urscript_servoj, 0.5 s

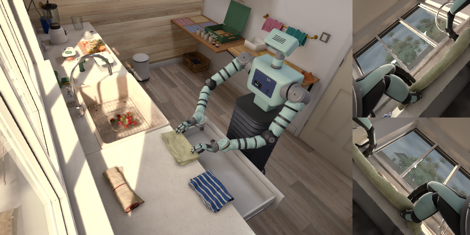R joints 51 24 -68 59 -48 -45 138, 666 -81 927, 78 17 -61, 59 13 80, 26, tips 13 20 104, 17 57 105, 4 59 105. L joints 34 12 -27 61 -86 -18 121, 664 107 927, 78 -17 -60, -59 12 -80, 25, tips 13 -21 104, 18 -58 105, 4 -59 105. Torso joints 335. Base. Camera 1273 835 2063, -39 -63 -67, -87 49 6
servoj([0.8836, 0.4207, -1.1867, 1.0375, -0.8436, -0.7909, 2.4018]) # right
rq_move(173) # right
set_thumb([0.013, 0.020, 0.104]) # right
set_index([0.017, 0.057, 0.105]) # right
set_middle([0.004, 0.059, 0.105]) # right
servoj([0.5872, 0.2117, -0.4643, 1.0639, -1.5042, -0.3095, 2.1116]) # left
rq_move(176) # left
set_thumb([0.013, -0.021, 0.104]) # left
set_index([0.018, -0.058, 0.105]) # left
set_middle([0.004, -0.059, 0.105]) # left
set_torso([0.335])
set_base([0.000, 0.000, 0.0000])

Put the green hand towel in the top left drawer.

servoj([0.8802, 0.4310, -1.1825, 1.0594, -0.8300, -0.7936, 2.3846]) # right
rq_move(197) # right
set_thumb([0.013, 0.023, 0.104]) # right
set_index([0.017, 0.054, 0.105]) # right
set_middle([0.004, 0.054, 0.105]) # right
servoj([0.5771, 0.2089, -0.4479, 1.0851, -1.4711, -0.2959, 2.0553]) # left
rq_move(196) # left
set_thumb([0.013, -0.025, 0.105]) # left
set_index([0.018, -0.054, 0.105]) # left
set_middle([0.004, -0.055, 0.105]) # left
set_base([0.000, 0.000, -0.0001])
